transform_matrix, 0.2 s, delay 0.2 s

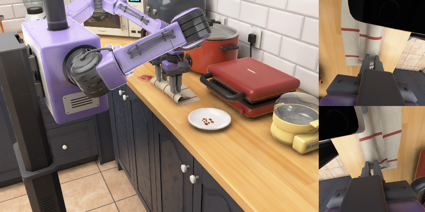R 458 -34 45, 0 0 -100, 99 -11 0, 13. L 468 98 45, 0 0 -100, -99 12 0, 16. Base. Camera -163 -1042 606, 42 78 -47, 87 -49 -3
right matrix: 0.108 0.994 -0.002 0.458 0.994 -0.108 -0.005 -0.034 -0.005 -0.001 -1.000 0.045; gripper: 0.013
left matrix: -0.117 -0.993 0.004 0.468 -0.993 0.117 -0.001 0.098 0.000 -0.004 -1.000 0.045; gripper: 0.016
base: 0.000 0.000 0.000

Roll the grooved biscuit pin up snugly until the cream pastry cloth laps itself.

right matrix: 0.108 0.994 -0.002 0.443 0.994 -0.108 -0.005 -0.032 -0.005 -0.001 -1.000 0.046
left matrix: -0.115 -0.993 0.000 0.453 -0.993 0.115 0.000 0.101 0.000 0.000 -1.000 0.047; gripper: 0.013
